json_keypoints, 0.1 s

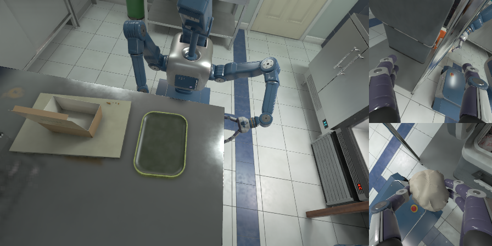R 420 -145 514, 26 45 -85, 64 -74 -20, 62, tips 0 -44 145, 12 33 146, -12 37 147. L 518 254 689, 17 -88 -45, -90 -32 29, 126, tips 0 75 145, 12 -74 147, -12 -74 147. Camera 1093 -16 1596, -53 4 -85, -13 98 13
{"right": {"points": [388.9, -199.4, 616.3, 394.2, -114.5, 522.3, 446.5, -175.2, 506.1], "thumb": [0.0, -43.6, 145.1], "index": [11.5, 33.3, 146.3], "middle": [-11.5, 37.1, 146.7]}, "left": {"points": [498.6, 359.1, 743.2, 452.6, 230.6, 709.9, 584.3, 277.5, 667.6], "thumb": [0.0, 75.1, 145.5], "index": [11.5, -74.1, 146.5], "middle": [-11.5, -74.1, 146.5]}}

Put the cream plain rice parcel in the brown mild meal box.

{"right": {"points": [389.1, -199.6, 617.5, 399.2, -120.1, 522.1, 442.1, -169.8, 508.7], "thumb": [0.0, -34.4, 144.3], "index": [11.5, 27.9, 145.5], "middle": [-11.5, 28.2, 145.6]}, "left": {"points": [498.5, 359.1, 743.2, 452.4, 230.7, 709.8, 584.3, 277.4, 667.7]}}
